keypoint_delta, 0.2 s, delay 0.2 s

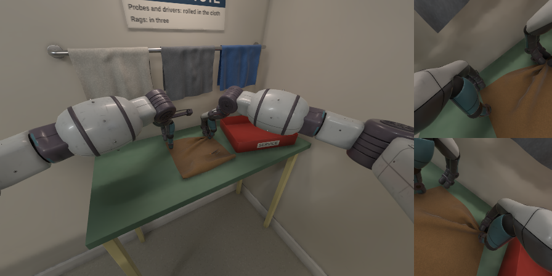R 10 419 670, -1 100 2, -56 -2 83, 3, tips 23 50 150, 30 71 152, 6 74 152. L -178 405 601, -1 100 2, 35 2 -94, 50, tips 22 -22 154, 30 -93 155, 6 -93 155. Base. Head -17 33. Camera 437, 0 54 84, 100 0 0

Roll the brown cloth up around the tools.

R499501499498499504503499496t500503500i500499500m500499500 L500510501498501504501500496t500500500i500501500m500501500 B500500500
